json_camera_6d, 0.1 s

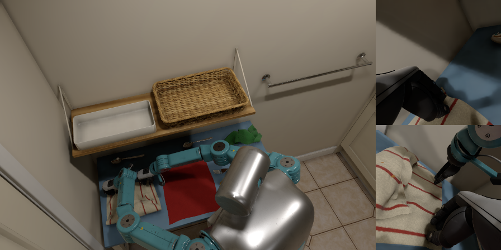R -222 308 1506, 0 61 80, -100 -6 4, 12, tips 15 27 125, 21 55 126, 4 54 125. L -388 350 1480, 0 61 79, 100 -2 2, 6, tips 15 -31 125, 21 -51 126, 4 -51 126. Base. Camera 1386, -3 -61 -79
{"right": {"position": [-0.222, 0.308, 1.506], "rotation": [-0.075, 0.793, -0.605, -0.997, -0.062, 0.043], "gripper": 0.012, "thumb": [0.015, 0.027, 0.125], "index": [0.021, 0.055, 0.126], "middle": [0.004, 0.054, 0.125]}, "left": {"position": [-0.388, 0.350, 1.480], "rotation": [-0.028, -0.790, 0.612, 1.000, -0.022, 0.019], "gripper": 0.006, "thumb": [0.015, -0.031, 0.125], "index": [0.021, -0.051, 0.126], "middle": [0.004, -0.051, 0.126]}, "base": [0.000, 0.000, 0.000]}

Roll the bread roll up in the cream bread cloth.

{"right": {"position": [-0.224, 0.310, 1.511], "rotation": [-0.076, 0.793, -0.604, -0.997, -0.064, 0.041], "gripper": 0.001, "thumb": [0.015, 0.034, 0.125], "index": [0.021, 0.049, 0.126], "middle": [0.004, 0.049, 0.125]}, "left": {"position": [-0.389, 0.355, 1.485], "rotation": [-0.031, -0.787, 0.616, 1.000, -0.021, 0.024], "gripper": 0.000, "thumb": [0.016, -0.038, 0.125], "index": [0.021, -0.046, 0.125], "middle": [0.004, -0.047, 0.126]}, "base": [0.000, 0.000, 0.000]}
